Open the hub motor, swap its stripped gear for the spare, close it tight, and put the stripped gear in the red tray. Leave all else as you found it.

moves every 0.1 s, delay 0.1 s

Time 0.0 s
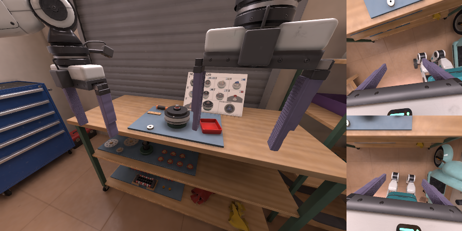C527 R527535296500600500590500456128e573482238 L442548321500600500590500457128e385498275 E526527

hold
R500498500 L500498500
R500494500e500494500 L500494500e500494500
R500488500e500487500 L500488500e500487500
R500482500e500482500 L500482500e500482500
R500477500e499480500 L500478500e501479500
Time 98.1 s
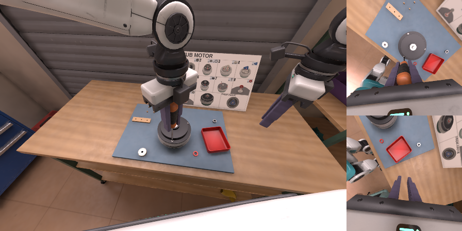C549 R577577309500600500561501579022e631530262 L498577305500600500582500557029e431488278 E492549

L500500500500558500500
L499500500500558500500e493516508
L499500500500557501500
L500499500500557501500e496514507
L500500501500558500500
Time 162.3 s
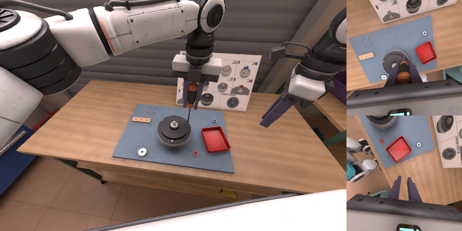C549 R577577309500600500561501579022e631530262 L515577328500600500590500456029e450516291 E492549

L499500500500558500500e498503501
L499500501500558500500
L500500501500557501500
L501500501500557501500e501501499
L500499501501558500500
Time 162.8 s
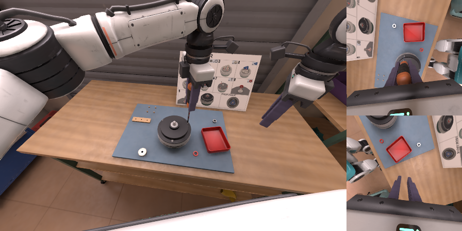C549 R577577309500600500561500579022e631530262 L515577328500600500512500401029e450518291 E492549

L500499501500558500500
L500500500500558500500
L501500500500558500500e499502500
L501500500500557500500
L501500500500557500500
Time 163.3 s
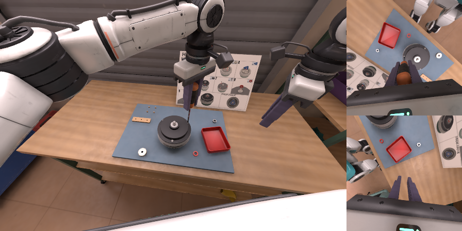C549 R577577309500600500561501579022e631530262 L515577328500600500416500446029e450520291 E492549

L501501500500558500500e500501500
L500501500500554500500
L500501500500533500500
L500502500500507500500
L500502500500477500500
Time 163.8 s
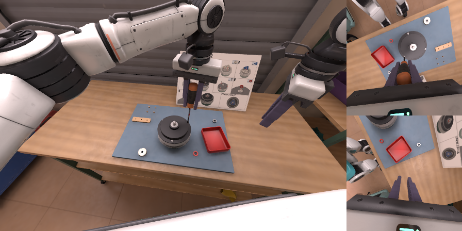C549 R577577309500600500561501579022e631530262 L515577328500600500407500536029e451521292 E492549

L500501500500454500500
L499501500500444500500e498496499
L499501500500442500500
L500501500500442500500
L500501500500443500500e499497499
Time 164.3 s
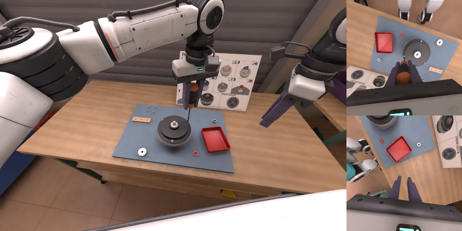C549 R577577309500600500561500579022e631530262 L515577328500600500409500458029e450520292 E492549

L500501499500443500500
L500501499500442499500
L500501499500442499500e499495500
L500501500500442499500
L500501500500442500500
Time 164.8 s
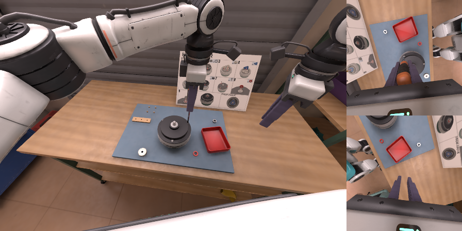C549 R577577309500600500561500579022e631530262 L515577328500600500497500400029e450518291 E492549

L500501500499442500500
L500501500500442499500e500497500
L500501500500443499500
L501501500500443500500e501494498
L501501500500442500500
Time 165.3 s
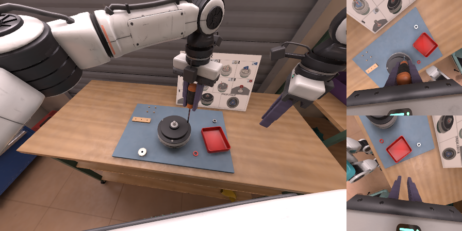C549 R577577309500600500561501579022e631530262 L515577328500600500588500452029e450517291 E492549

L501501500500442500500
L500501500500442499500e500495499
L500501500500442499500
L501501501500443500500
L501501501500443500500e503494498
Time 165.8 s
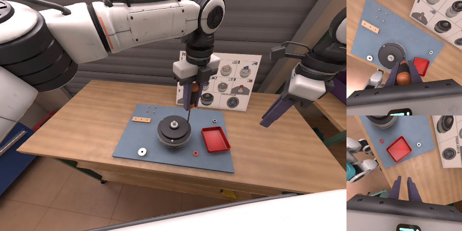C549 R577576309500600500561501579022e631530262 L515577328500600500581500558029e450513290 E492549

L500501501500446500500
L500501500500467500500
L500501500500489500500
hold
L500501500500500500500
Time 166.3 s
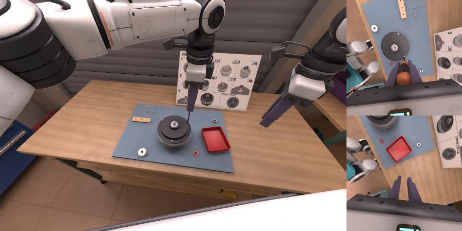C549 R577577309500600500561500579022e631530262 L516577328500600500521500598029e451512289 E492549

hold
L500500500
L500499500
L500498500500505500500
L500497500500525500500
L500498499500547500500e499502501
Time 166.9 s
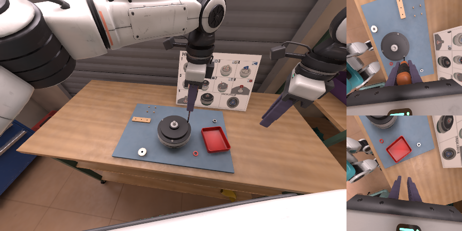C549 R577577309500600499561501579022e631530262 L516577328500600500529500596029e451512289 E492549

L499500500500556501500
L499500500500557501500
L500500499500557500500e498503501
L500500499500558500500
L499499500500558501500
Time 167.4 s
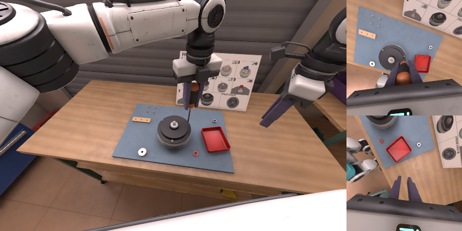C549 R577577309500600500561501579022e631530262 L515577327500600500598500521029e450514290 E492549

L499500501500558501500
L500500501500558500500e500503501
L499500500500557500500
L499499500500557501500
L500500500500558501500e501502500
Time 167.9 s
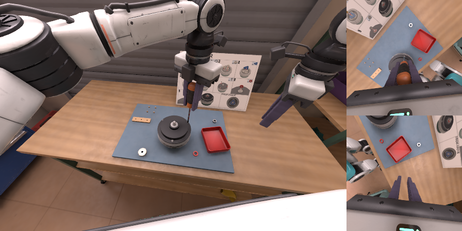C549 R577577309500600500561501579022e631530262 L515577328500600500562500422029e450517291 E492549

L500500501500558500500
L500500501500558500500
L500500501500557500500e500502500
L501500500500557500500
L500499500500558500500
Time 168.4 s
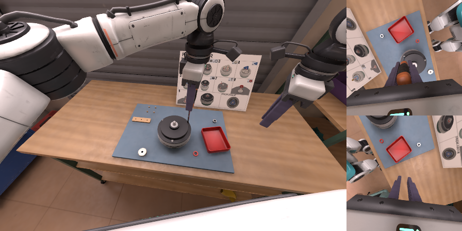C549 R577577309500600499561501579022e631529262 L515576328500600500458500409029e450518291 E492549

L500500500500558500500e501502501
L501500501501558500500
L501500501501558500500
L501500500500557501500e501500499
L501501500500553501500
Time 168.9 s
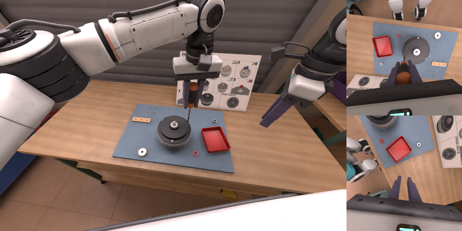C549 R577577309500600500561501579022e631530262 L515577328500600500400500498029e450521292 E492549

L500501500500533500500
L500502500500507500500
L500501500500477499500
L499501500500454500500
L499501500500445500500e498497499
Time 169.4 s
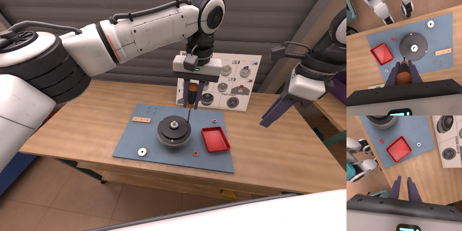C549 R577577309500600500561501579022e631530262 L515577328500600500401500512029e451521292 E492549

L499501500500443500500
L500501500500442500500
L500501500500442500500e499496499
L500501499500442500500
L500501499500442499500
